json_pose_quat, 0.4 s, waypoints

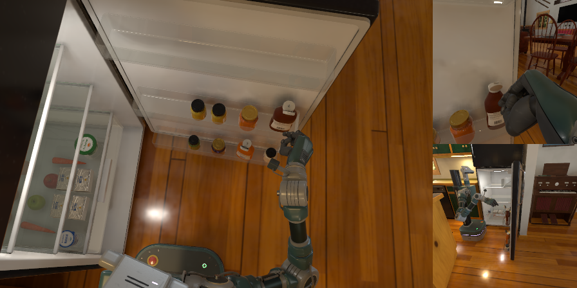R 553 -346 765, 63 35 -70, 71 -63 32, 0, tips 21 44 80, 17 48 125, 6 43 74, -10 41 67, -22 38 60. Camera 169 -164 1827, 30 3 -95, 9 -100 0
{"arm": {"position": [0.553, -0.346, 0.765], "rotation": [0.008, -0.815, -0.431, -0.388], "gripper": 0.000, "thumb": [0.021, 0.044, 0.080], "index": [0.017, 0.048, 0.125], "middle": [0.006, 0.043, 0.074], "ring": [-0.010, 0.041, 0.067], "little": [-0.022, 0.038, 0.060]}}

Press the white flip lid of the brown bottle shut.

{"arm": {"position": [0.609, -0.356, 0.766], "rotation": [0.026, -0.792, -0.473, -0.385], "thumb": [0.022, 0.044, 0.080], "index": [0.018, 0.048, 0.124], "middle": [0.006, 0.043, 0.075], "ring": [-0.010, 0.040, 0.067], "little": [-0.022, 0.038, 0.059]}}
